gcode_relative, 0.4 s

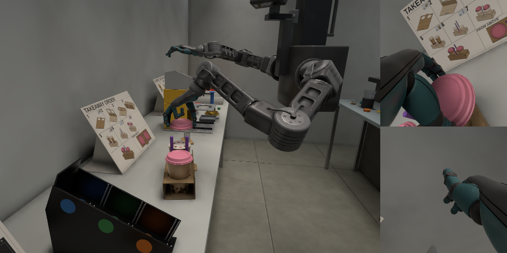R 599 -272 1175, 71 -3 -70, 70 -3 71, 0, tips 54 105 72, 21 103 125, 0 88 123, -14 103 122. L 549 214 961, -1 0 -100, -100 2 1, 88, tips 14 4 124, 24 -98 125, 7 -100 125, -10 -43 57. Camera 515 1173 1246, 0 -96 -30, -100 0 0

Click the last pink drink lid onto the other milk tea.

T2 G91 G1 X17.1 Y36.1 Z21.0 A-0.1 B-0.3 C2.7 S72.7
T2 M100 (thumb) 1.8 0.1 -0.1
